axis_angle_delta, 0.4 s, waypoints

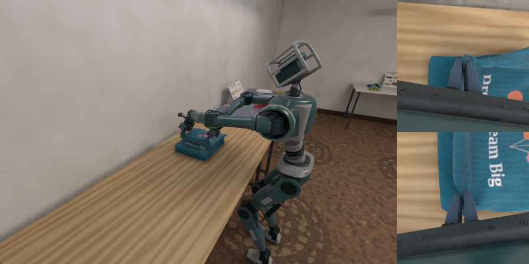R 491 133 891, 46 12 -88, 24 -97 0, 6. L 701 140 891, 52 -7 -85, -13 -99 0, 7. Base. Camera -148 1163 1530, 51 -74 -43, -82 -57 1

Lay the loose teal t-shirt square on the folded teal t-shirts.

right position: -0.2 1.9 -1.3; rotation: 0.89 0.38 0.25 0.1; gripper: 0.5
left position: -0.1 1.9 -1.2; rotation: 0.89 -0.45 -0.06 0.1; gripper: 0.5
base: 0.0 0.0 0.0
